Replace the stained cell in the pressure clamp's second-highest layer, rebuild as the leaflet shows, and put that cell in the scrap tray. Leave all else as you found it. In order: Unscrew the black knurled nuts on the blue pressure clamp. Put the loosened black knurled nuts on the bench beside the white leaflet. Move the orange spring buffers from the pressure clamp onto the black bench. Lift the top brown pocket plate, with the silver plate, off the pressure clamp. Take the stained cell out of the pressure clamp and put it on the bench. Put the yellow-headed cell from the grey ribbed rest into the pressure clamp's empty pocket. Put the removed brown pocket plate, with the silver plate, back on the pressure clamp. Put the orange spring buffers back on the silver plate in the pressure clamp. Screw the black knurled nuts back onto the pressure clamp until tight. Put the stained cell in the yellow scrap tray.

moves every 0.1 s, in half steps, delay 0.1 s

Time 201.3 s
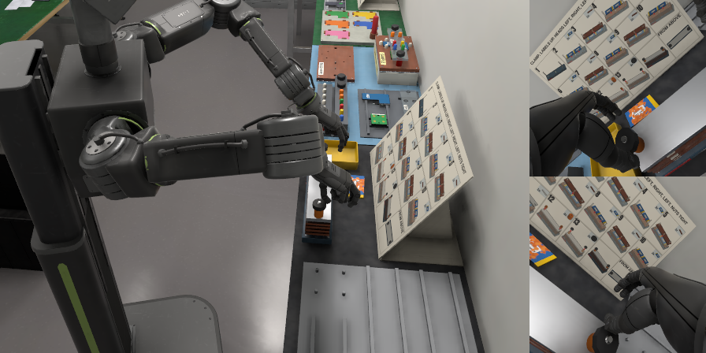C540 R537700465500600500599500487040t511523604i520576605m506575606r491534555l482533550e504616403 L537701520500600500401500512059t512497605i520425606m505425605r491466556l482467550e467626575

R495506522t488457491
R472504513t493461491
R452504500t499464492
R441502481t502465493e497496485
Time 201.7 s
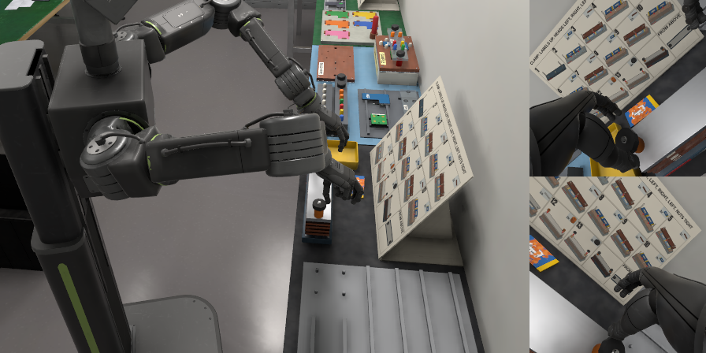C540 R538700468500600500599500488045t502519605i520576605m506575606r491534555l482533550e504617406 L538701520499600500401499512059t512497605i520425606m505425605r491466556l482467550e467626575

R441502465t503462494e494496475
R448502463t496471494e494496475 L483498499
R465500477500494500500t504505501e495496483 L480500499500494500500
R479504491499464502500t506516504 L483506502500462500500
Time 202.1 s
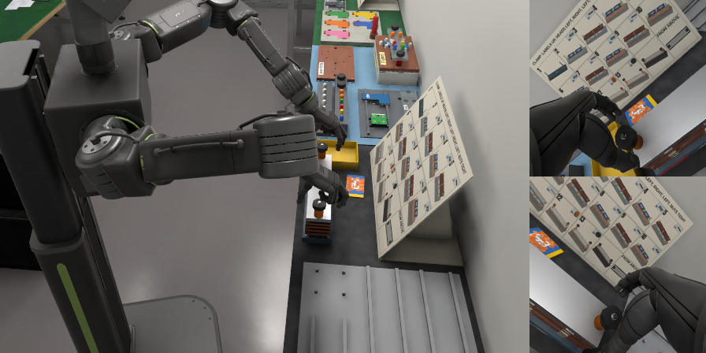C540 R529700464500600500599500488078t507485600i520576605m506575606r491534555l482533550e504617403 L536700520500600500401500512059t512497605i520425606m505425605r491466556l482467550e467626576

R487504500499426502500t504516504e484516431 L490504502500424500500e527512473
R492500501502396501500e474542395 L493500499500392500500e546512449
R494498498502382501500t501504501e467550384 L495496496501384498500e559492427
R497498495503376500500e465544400 L497496495503410500500
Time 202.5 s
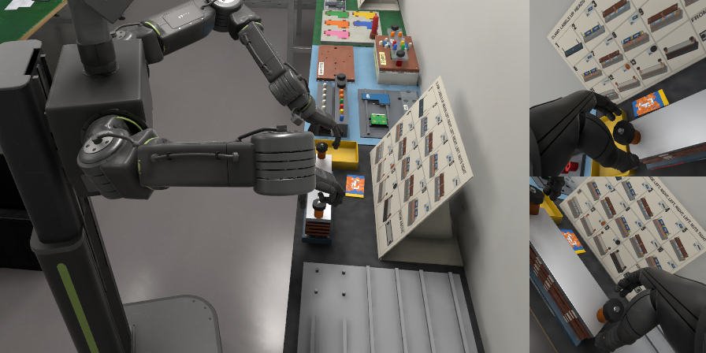C540 R527701464499600499597501525062t512502604i520576605m506575606r491534555l482533550e502618395 L534701521499600499403499474059t512497605i520425606m505425605r491466556l482467550e469627573

R498498496501376498500e467536420 L498496496504446498500
R498498499503382500500e476524447
R499496502504388498500
R503494502507412498500 L498498503500498500500
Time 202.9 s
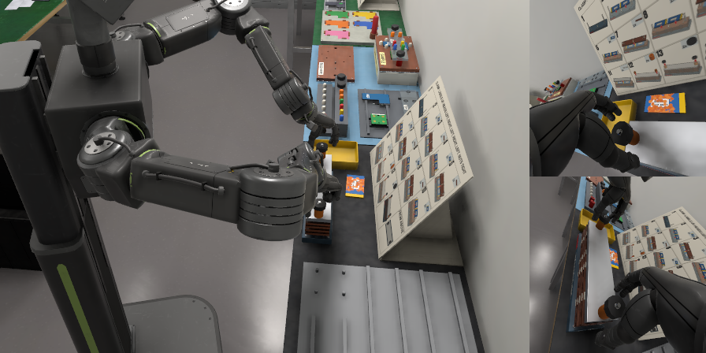C540 R526702463498600497562503579061t513502605i520576605m506575606r491534555l482533550e497624381 L534701520500600500416500446059t512497605i520425606m505425605r491466556l482467550e475626566

R505492504505444497500
hold
hold
hold
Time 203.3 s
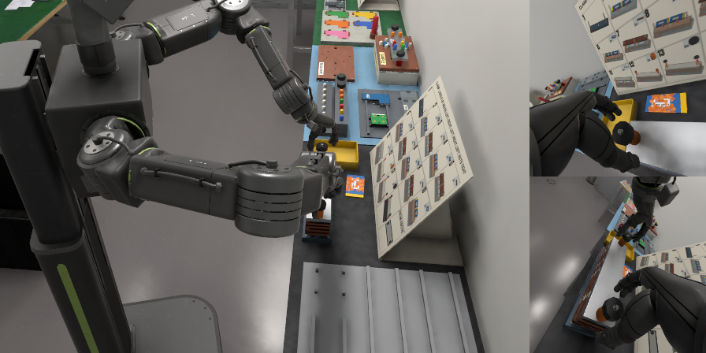C540 R527701464500600499534501594061t513502605i520576605m506575606r491534555l482533550e496622380 L534701521500600500416500445059t512497605i520425606m505425605r491466556l482467550e475626566

hold
hold
Rt500504500i500495500m500494500 Lt500496500i500505500m500506500
Rt500510500i500489500m500489500e499514494 Lt500490500i500510500m500511500
Rt500511500i500488500m500488500 Lt500489500i500511500m500512500
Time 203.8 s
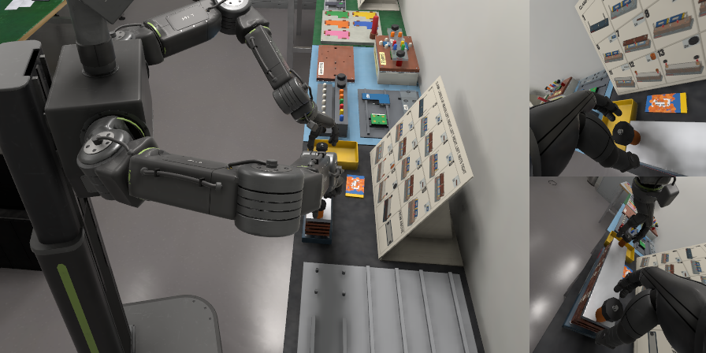C540 R527701464500600500534500594056t513504605i520573605m506573606r491534555l482533550e496622380 L534701521500600500416500445055t512495605i520427606m505427605r491466556l482467550e475626566

Rt500510500i500488500m500488500 Lt500490500i500511500m500512500
Rt500510500i500488500m500487500e499514494 Lt500490500i500512500m500512500
R497500500500506500500t500510500i500488500m500489500 L497500500500506500500t500490500i500512500m500511500
R496502499500532500500t500511500i500497500m500499499e497532488 L497500500500534500500t500489500i500506500m500505500e486494517
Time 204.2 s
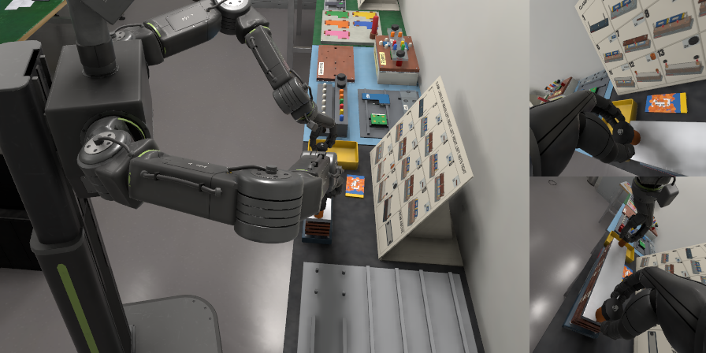C540 R527701464500600500534500594030t513517605i520559606m506559606r491534555l482533550e496624379 L534701521500600500416500446028t512483605i520442606m505442605r491466556l482467550e475626566

R494502498500562500500t500501499i500498499m499497498e497546488 L497500500500564500500t500497499i499503499m500502499
R495502496500592500500t501509497i499495498m499493497r500500499l500500499 L496500499500594500500t501488496i498506497m500505497r500500498l501499498
R498500499501620498500t503515495i498489497m499486496r500500497l501500498 L497500498500618500500t501481493i498512496m500509496e452486554
R503498500502634497500t504519494i498487496m500485494 L497498498500630500500t501479493i499513496m500510496r500500497e453498552
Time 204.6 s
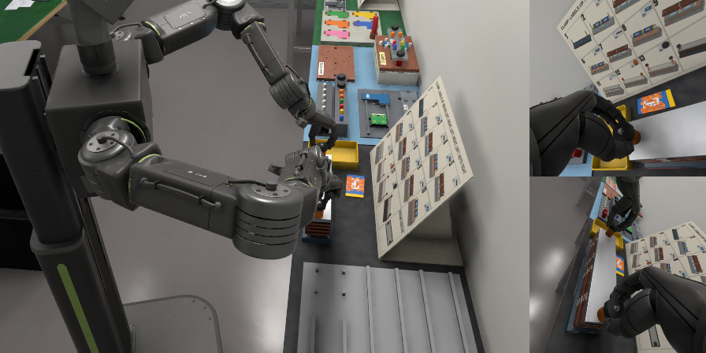C540 R527701464499600498561502579025t511521604i521558605m505559606r491534555l482533549e496629377 L534701521499600500403499476024t514480604i520443605m505444605r491466555l482467549e472625570

R501496498502630494500l501500498 L496498499498626499500l500500498
R501496498502618494500m499486495r500500498l501500498e538500577 L494498498497616500500t500481494i498514496r500500498e476496524
R498496499501608496500i498490497r500500498e542470592 L497496498497606498500r500500498l500500498e485508516
R497496498500604497500t503516496i498492498m499490497r500500498l500500498e539438608 L498496496497602498500t500483495r500500498l501500498e492548517
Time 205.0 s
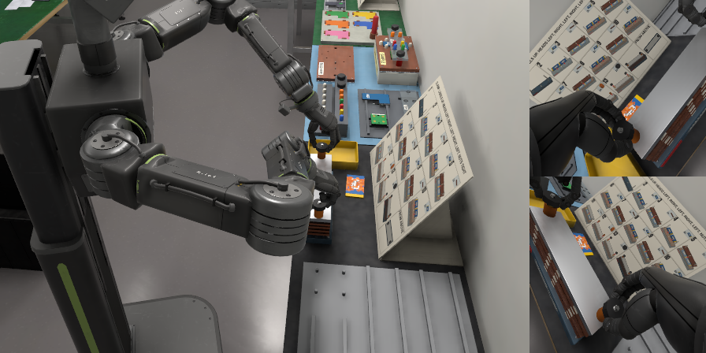C540 R527701464499600500597501523024t512520604i521556605m505557605r491534552l483533547e499635384 L534701521498600501409498541023t513478604i520442605m505444605r491466552l482467547e465623577

R497496498498602499500t503513497i498493499m500492498r500500498l500500498e531410627 L497496498497600498500e492588519
R497496498498606499500m500492497r500500498e520394641 L496498499498604499500r500500498l500499498
R498496496498618499500t503515496i498491498m500490496r500501498l500501498e505392663 L496498499497620500500
R498496496498624499500t503517495i498490497m500489495r500501498e493408659 L494496498494624501500t499481494r500499498l500500498
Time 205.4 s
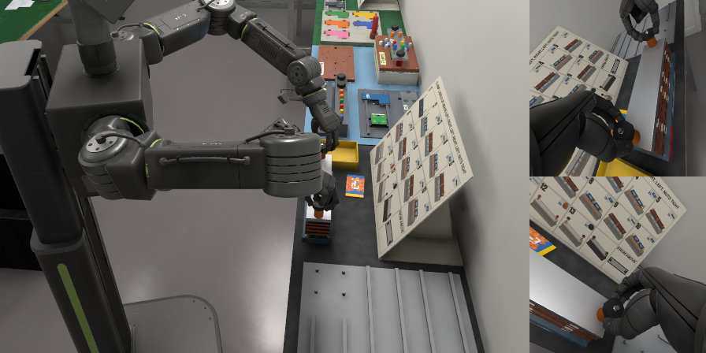C540 R527701464499600501595501469025t512520604i520557606m505557606r492534550l482533545e505623401 L535701521500600502443498582023t514479604i520442605m505445605r492466550l482466545e464632579

R497496498497596498500t503519494i498489496m500488495 L494496498494598501500
Rt502516495i498491497m499491497r500501498l500501499 Lt498482494r500499498l500499499
R496496499498524499500 L493496499497526500500
Rt504518495m499491497
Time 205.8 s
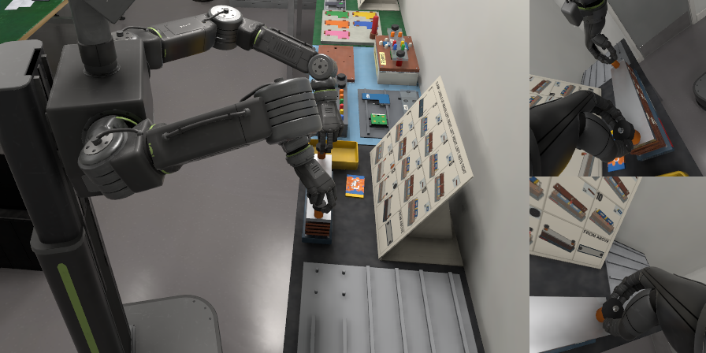C540 R527701464500600500569500428024t512520604i520556605m505556605r492535548l482534543e504612420 L535701521500600500488500599023t514479604i520442606m505444605r492465548l482466543e469641575

R497496498t504520494i499490497m500490496r500501499 L493496499
hold
L496498499500500500500r500499499
Ri498490497
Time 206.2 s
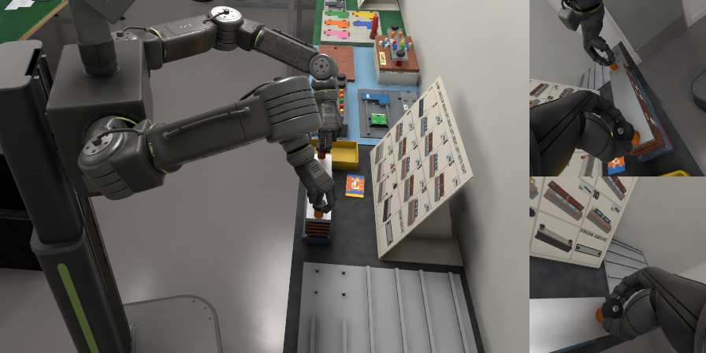C540 R527701464500600500568500427024t512520604i521556605m505556605r492536547l482535543e504612422 L535701521500600500490500600023t513479604i520442606m505444605r492465548l482465543e469641574

hold
hold
L497498498500500500500
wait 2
L497498500
Rt503518495i498491497m499491497 Lt499483495i499512497m500508497r500499500
Rt501508498i499496499m500496499e497492510 L496498499t499492499i500505499m500504499
Rt500499500i500501500m500501500 L494496501502500501500t500501500i499500500m500499500r500501500
R498496499500468500500e493478497 L494496501502470501500t500501500i499499500r500501500
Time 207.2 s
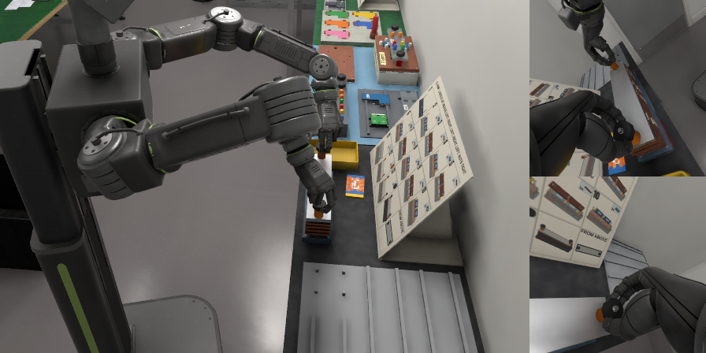C540 R527701464500600500568500427024t512520604i520556605m505556606r492536547l482535543e504612422 L535701520501600499490501599023t513479604i520443606m505445605r492464547l482465543e469642574

R498498499500424500500t500499500i500502500m500502500 L493498502503424502500t500501500i500498500m500498500
R496498499500390500500t500498500i500502500m500502500 L494498501502390501500t500502500i500498500m500498500
R494498498500380500500t500497500i500504500m500504500e493492413 L496498499500378500500t500504500i500497500m500497500e470428527
R496498499500382500500t500491500i500510500m500510499r500499504l500500502e496522384 L495498496497382498500t500509500i500491499m500491499r500500503l501502502e484430513
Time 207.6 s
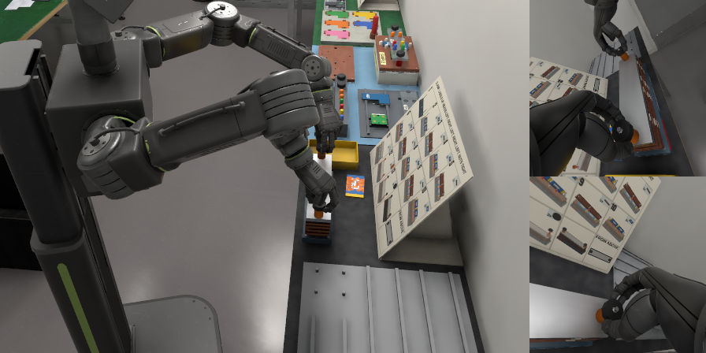C540 R528701464500600500586500449029t512517604i520558605m505559606r492536547l482535543e503608418 L534701521499600502462498592029t513481604i520439606m505440606r492465547l482465543e466638578

R496500499502384501500t500493500r500499503l500499503e495552363 L495498496497386498500i500490499m500489499r500501503l500501502e489464507
R498500499503384500500t500496500r500498506l500498505e488572352 L495496493497386498500i500493499m500491499r500501506l500502504
R497498498503378500500m500502500r500500503l500499503e476580350 L499494494497380498500i500499500m500497500l500500503e508524493
R498498496501368498500r500501503l500500503e466578363 L501492496498366496500m500501500
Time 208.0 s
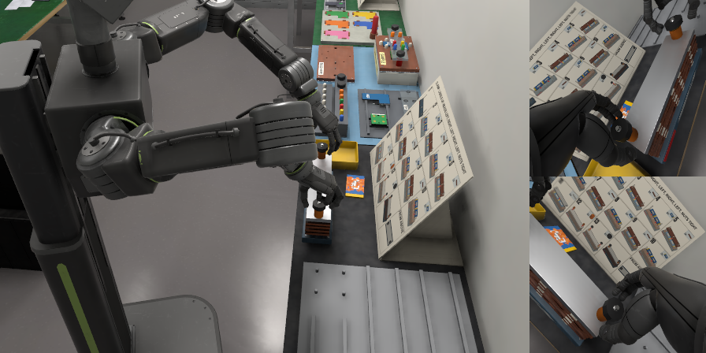C540 R527701464499600499599501510046t512510604i520568605m505568605r492535550l482534546e502613400 L534702521498600502415497552047t513489604i520430605m505430605r492466550l482466545e463631580

R499498494501366498500r500500502e465564390 L502494497499366494500r500500502l500500501e541522458
R501498496504380498500 L501494498501378493500r500500502l500500501
R502498497506396499500l501500501e484504469 L501496498502396494500l500500501e553492443
R503496500506412499500r500500501e495470503 L500498500502408497500l501501502e553476437
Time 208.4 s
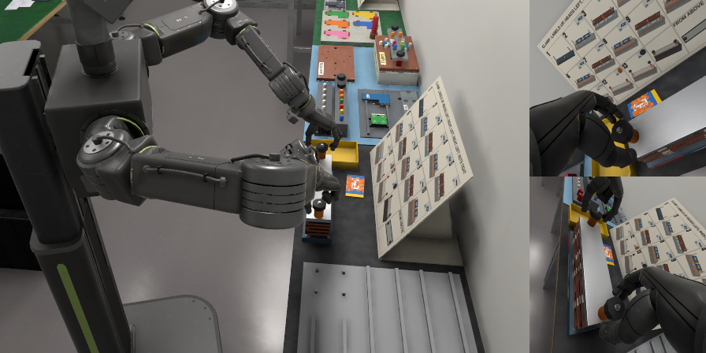C540 R526701464498600498570503571046t512510604i520568605m505569605r492535554l482534549e497622382 L534701520499600499401499487047t513490604i520431605m505431605r492466554l482467548e467634576

R503496502505434497500r500500501 L499498502501432498500e542470447
Rl500499501 L497496500503458500500l500500501
Rr500499501 L497498500502480501500l500500501
hold
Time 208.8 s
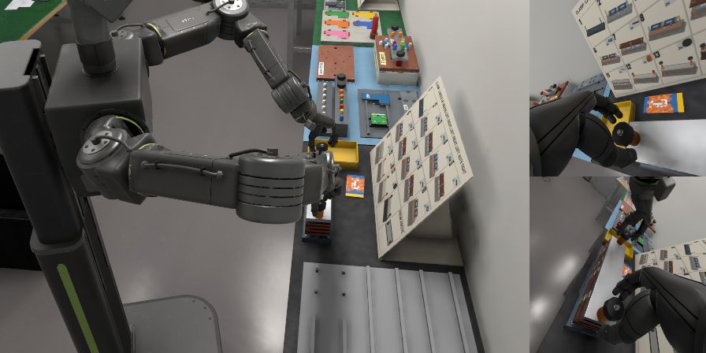C540 R527701464500600500536501593046t512510604i520568605m505569605r492535555l482533549e497618382 L534701520501600499414500448047t513490604i520431605m505431605r492466555l482467550e474631568

R497498500500498500500
hold
L497498500
hold
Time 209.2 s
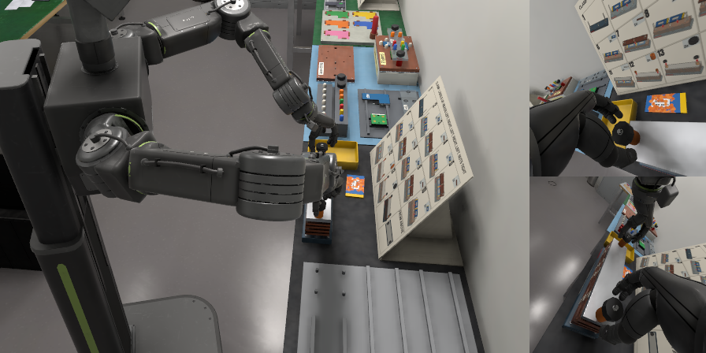C540 R527701464500600500534500594046t512510604i520568605m505569605r492534555l482532550e497618382 L534701520500600500416500445047t513490604i520431605m505431605r492466555l482467550e475630567

hold
hold
hold
L499498502
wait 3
Rt500505500i500496500m500496500 Lt500496500i500504500m500503500
Rt500510500i500490500m500491500e501512496 L497500500t500490500i500510500m500509500e502490494
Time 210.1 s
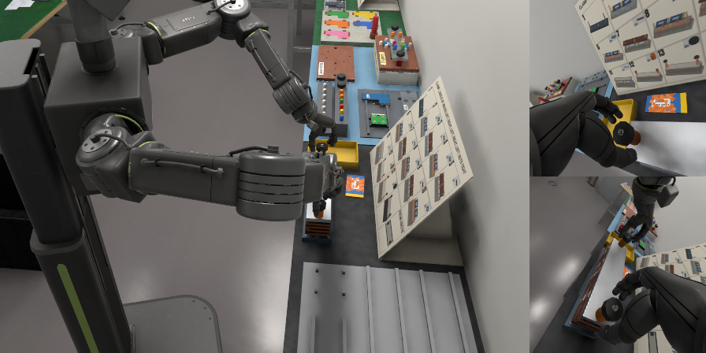C540 R527701464500600500534500594046t512510604i520568605m505568605r492534555l482532550e497618382 L534701521500600500416500445046t513490604i520431605m505431605r492466555l482467550e475630567

Rt500512500i500488500m500488500 Lt500488500i500512500m500511500e505482491
R497500500500504500500t500511500i500488500m500488500e499520489 L497498500500504500500t500489500i500512500m500511500
R494500501499528502500t500509500i500495500m500495500e498534486 L497498500500528500500t500490500i500505500m500510500
R494500501499556502500t501502499i499498499m500499499e496560476 L497498500500556500500t500503500i499500500m500504501
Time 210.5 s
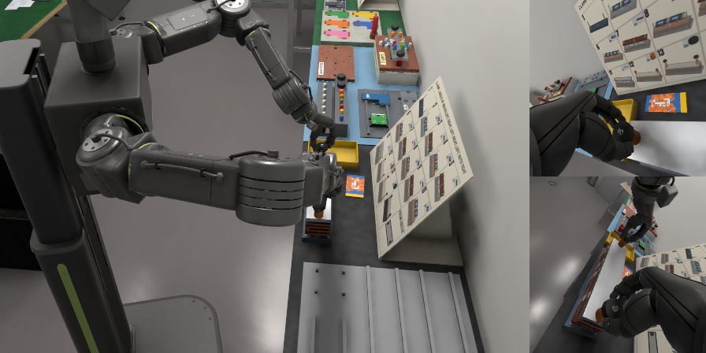C540 R527701464500600500535500594026t512520605i521558606m505558606r492534555l482532550e497619382 L534701521500600500416500446026t513481605i520442606m505442605r492466555l482467550e475628567

R496502499500580500500t502510497i498495498m500495497r500500498l500501498 L497498500500580500500t500495498i499504498m500501499
R500500500500606497500t504518494i498491497m500489496l501500498 L497500500500604500500t500486496i499509498m500504498r500500498l500500498
R503498500501626496500t503519494i498490497m499487495r500500497 L497500500500624500500t500477493i499512497m500507496l501500498
R503496500501630496500l501500498e530536549 L496498499498628499500t501478493i499513496m500508496r500500497e463496537
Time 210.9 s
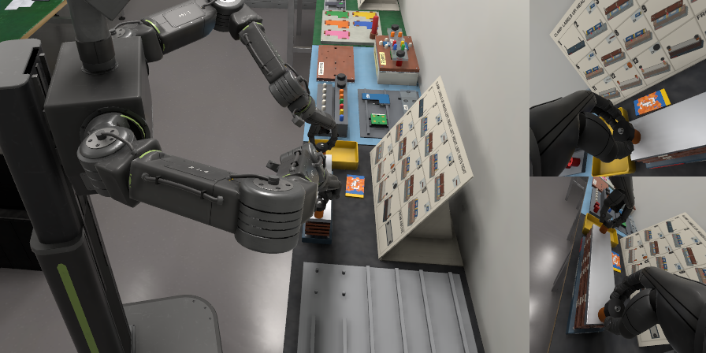C540 R526701464498600498570502572024t511522604i520557605m506560605r492534554l482533548e496628378 L534701521499600501401499486024t514479604i520442605m505444605r492466554l482467549e470627572

R501496498504622495500t504517495r500500498e536514567 L496498499498620499500i498515496m500509497l501500498e471470523
R500496497501612496500m500488496r500500498l500500498e538484584 L497498498497608498500t499481494m500510497r500500498e488478508
R498496496501604496500t503518494r500500498l500500498e537460601 L500496497497602498500r500500498l500500498e491512511
R498498496500602497500e533434616 L500496497498600499500i498517495m500511496r500500498l500500498e492566519
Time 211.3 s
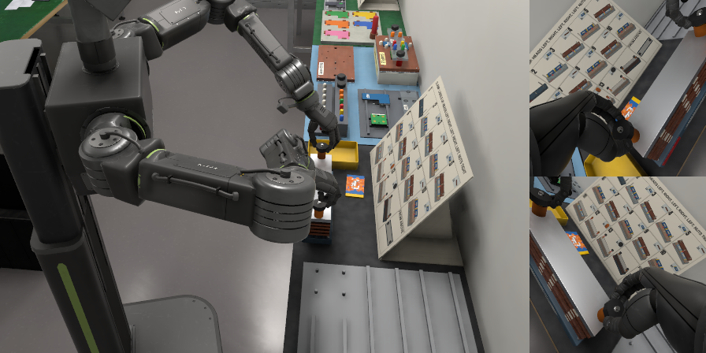C540 R527701464499600500599501515024t513522604i520557605m505559605r492534551l483533546e501632387 L534701521499600501413498549023t513477604i520441606m505443605r492466552l483467547e465624578

R497498498498602499500r500500498l500500498e525412632 L498498499498600499500
R498498496498614499500e512398655 L496498499497612500500i498515496m499509497r500500498l500500498
R498496493498628499500e498404662 L494498498496628502500
R498494496497610498500t508517495r500501498l500501499e492430632 L493496497494612501500
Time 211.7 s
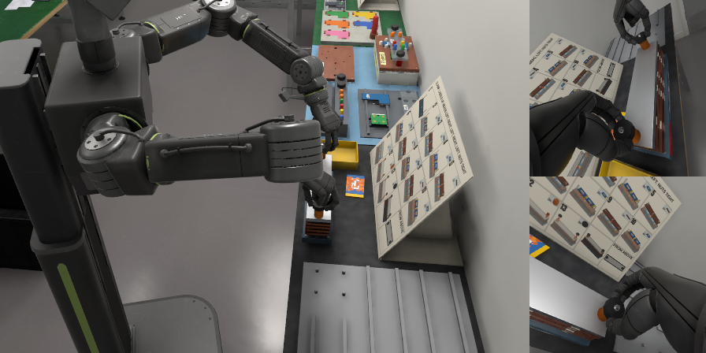C540 R527701464499600501592501460023t508523603i520557605m506559605r492533549l482533544e505620405 L535701521500600503451498587022t515478604i520442606m505444605r492466550l482467545e465633579

R498494499497574498500 Lt498481494i499517495r500499498l500499499
Rt513518495i498490498 L493496497494536501500
Rt517518495r499501499l500501499
Rt519519495
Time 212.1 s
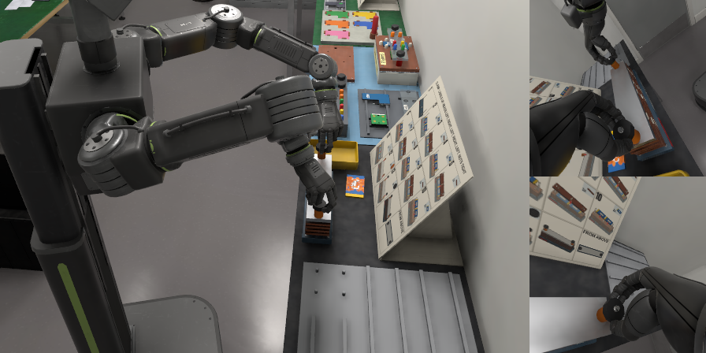C540 R527701464500600500569500428023t503522603i521556605m506559605r492534548l482534543e504611421 L535701521500600500489501599022t514478604i520441606m504444605r492465548l482466544e469640575

L493498499
L493498499502502501500t498481494i498516495m501509496r499499499l500499499
R497498498 L496496499500500500500
hold
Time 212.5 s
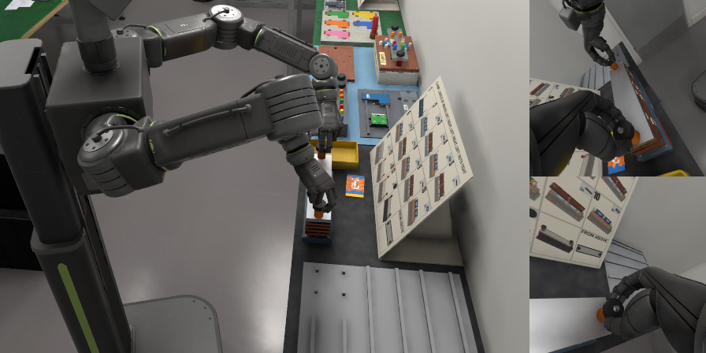C540 R527701464500600500568500427023t511522604i521556605m506559605r491535547l482535543e504611422 L535701521500600499490501599022t513478604i520442606m504444605r492465547l482466543e469640574

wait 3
Rt506510498i498496499m499494498 L494498498502502501500t499490497i499508498m500505498
R495496496t500501500i500501500m500499500 L493498499t499500500i499500500m500501500
Rt500499500m500501500e497492507 Lt500501500i500499500m500499500
R495494496t500499500i500502500m500502500e494484511 L493496499t500502500i500499500m500499500
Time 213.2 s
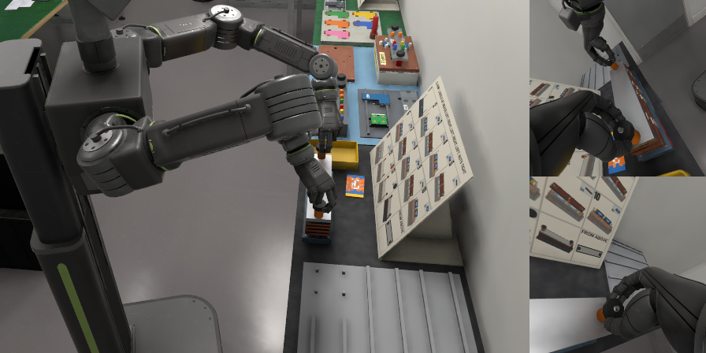C540 R527701464500600500568500427025t511521604i522556605m506559605r491535547l482535543e504611422 L535701521501600499490501599024t513478604i520441606m505443605r491464547l482465543e469641574

R496484499t500498500i500502500m500502500e489472517 L493484499t500502500i500499500m500498500
R497472500t500498500i500502500m500503500e488468508 L494472498t500503500i500498500m500498500
R497462500t501492500i499509500m500508500r500499503l500500502e488466503 L496462499t500508500i500492499m500492499r500500502l500500502
R498460499t502487500i499514500m499513500l500499502e486466502 L497460498t500513500i500488499m501485499r500501503l500501502
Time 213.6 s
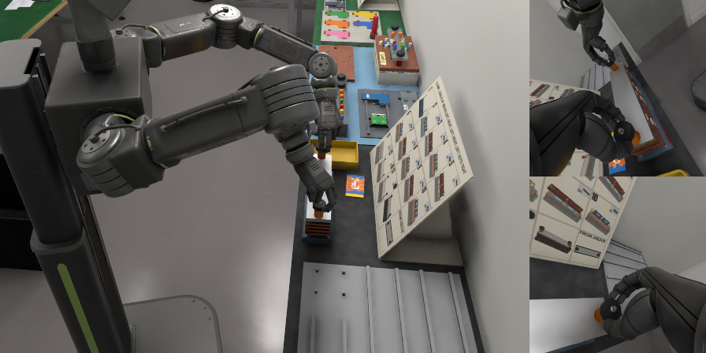C540 R527699464500600500568500427030t510518604i522560606m506562605r491535547l482535543e503608424 L534700521501600500490500600029t513481604i520439606m505440606r491464547l482465543e469640575

R498470499i498512500m499510500r500499506l500498505e488472503 L498470499t500512500r500501506l501502505
Rm499505500l500499503 Lm500493500r500501505l500501503
L498490499
Rr500500502l501500501 Ll500500501
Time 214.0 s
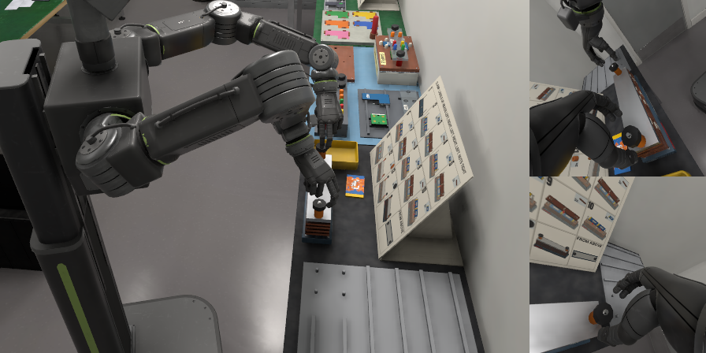C540 R527694464500600500568500427054t512506604i520573606m506573605r491534553l482533547e501603424 L534695521500600500490500600054t512493604i520427605m505426605r491466552l482467547e468638575

Rr500500502l501500501 Lr500500502l501500501
hold
Rl500500501 Ll500500501
Rl500500501 Ll500500501
R500500497l500500502 Ll500500501
L498500496l500500501
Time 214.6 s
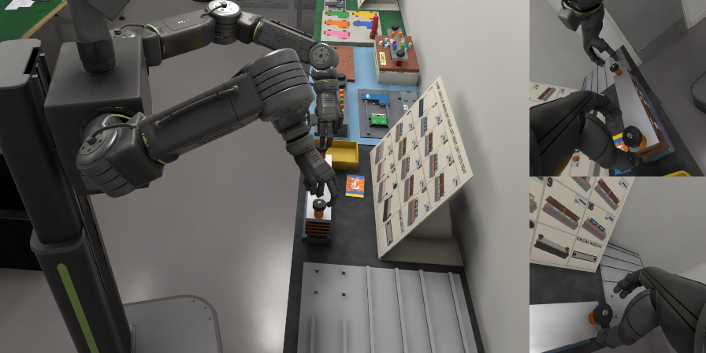C540 R527694464500600500568500427056t512505604i520573606m505573605r491534555l482533550e501602424 L534694521500600500490500600055t513495604i520427605m505427605r491466555l482467549e469637575

hold
R498498496
Ll501500501
hold
hold
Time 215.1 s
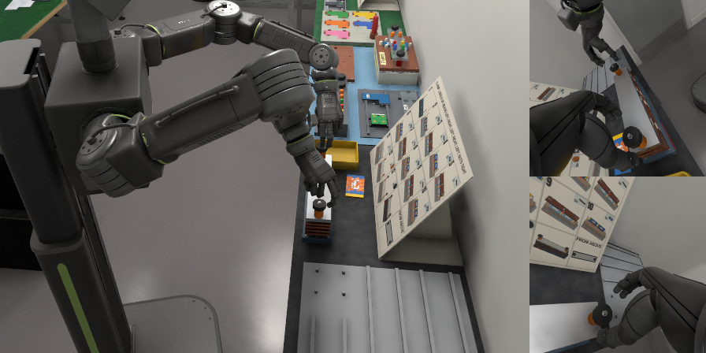C540 R527694464500600500568500427056t512505604i520573606m505573605r491534555l482533550e501602424 L534694521500600500490500600055t513495604i520427605m505427605r491466555l482467550e469638575

hold
Lt500502501i499498501m500505499
Lt500507501i497492501m499518492
Lt500512500i494488500m499533474
Lt500513498i494488498m500530466
Li495492498m501518467
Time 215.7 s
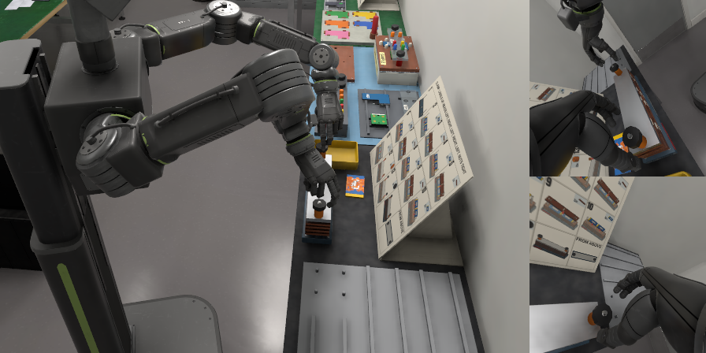C540 R527694464500600500568500427056t512505604i520573606m505573605r491534555l482533550e501602424 L534694521500600500490500600057t512501605i517419606m504446596r491466555l482467550e469638575

Lm500506484
Lm501502494
Lt500501500m500500497
hold
R498498496500498500500 L498498499500498500500t500493501i500504501
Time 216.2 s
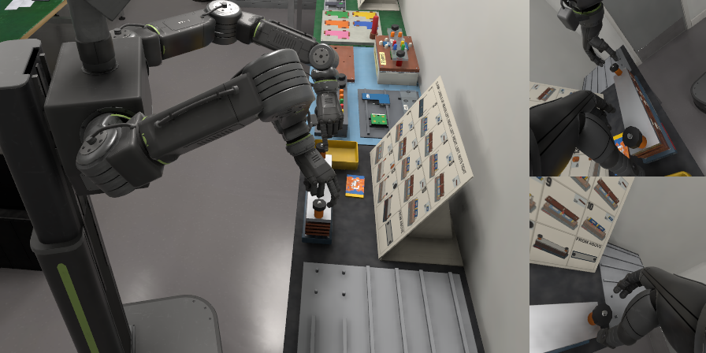C540 R527694464500600500568500427056t512505604i520573606m505573605r491534555l482533550e501602424 L534694521500600500490500600060t512510603i513412604m505464565r491466555l482467550e469638575

R496496492500494500500 L501498496500494500500t501488497i500509498m500500499
R495494483500488500500 L506498492500486500500t500485491i500512492
R495488471500478500500 L513498487500474500500i500510490
R494484459500468500500 L521498483500462500500t500496494i500502494
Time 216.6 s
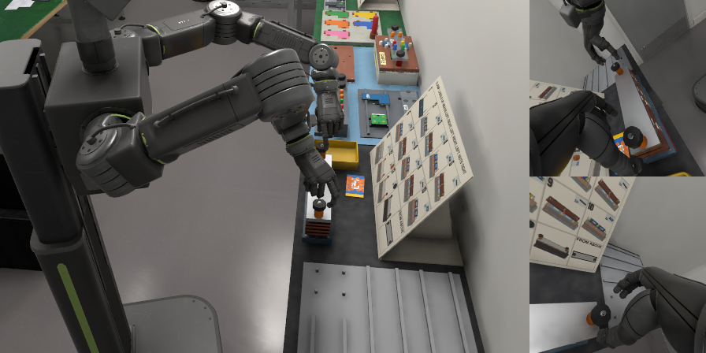C540 R527694463500600500570500428056t512505604i520573606m505573605r491534555l482533550e500602423 L535694520500600500488500599043t513499601i513423604m505463563r491466555l482467550e469637575

R493480448500460500500 L526498480500454500500t500499498i500500499
R492480443502456501500 L527498478500450500500t500494498i500505500m500500499l500500499e508480493
R491478441500454500500 L530496478501448498500t500499499i500502498m501500500l500501500
R489478440500454500500 L529498477501448498500t500494499i500506499m500500499l500500499
